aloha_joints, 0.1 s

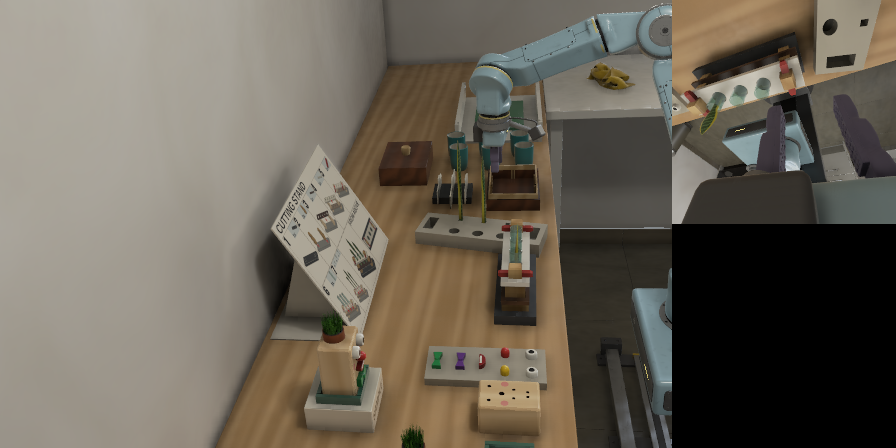R joints 68 22 62 101 -45 83 -17, 470 -162 254, 0 0 -100, -13 -99 0, 39. Torso joints 496. Camera 439 1421 959, 22 -86 -46, -98 -19 -11
[1.190, 0.390, 1.082, 1.760, -0.780, 1.442, -0.293, 0.54, 0.496]

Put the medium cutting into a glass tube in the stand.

[1.172, 0.459, 1.008, 1.643, -0.842, 1.507, -0.371, 0.58, 0.496]
